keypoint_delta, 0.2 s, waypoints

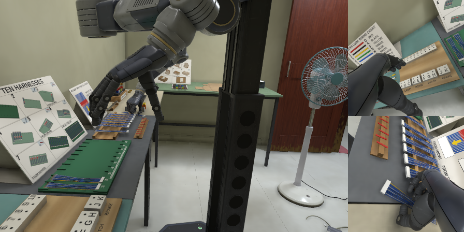R -209 420 1384, 0 100 0, -45 0 -89, 16, tips 17 25 106, 17 68 107, 6 43 74, -10 40 66, -21 39 60. L -81 136 446, 0 100 0, 98 0 19, 96, tips 15 12 123, 21 -106 124, 4 -106 125, -13 -107 122, -28 -104 102. Base. Camera 411, 1 28 96, 100 -4 0

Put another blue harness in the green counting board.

R500501500497499495502499505t501504500i500496500m500500500r500500500l500500500 L500500500 B500500500
